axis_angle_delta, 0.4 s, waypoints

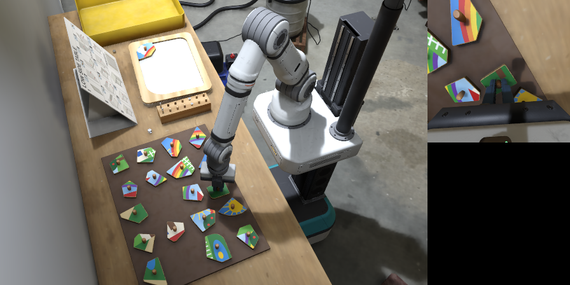R 414 184 898, 0 1 -100, -89 45 0, 11. Base. Camera 652 827 2078, -20 -56 -80, -94 34 -1

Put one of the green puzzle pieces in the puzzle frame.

position: -0.1 -0.8 5.3; rotation: 0.01 -0.02 1.00 4.3; gripper: 0.0
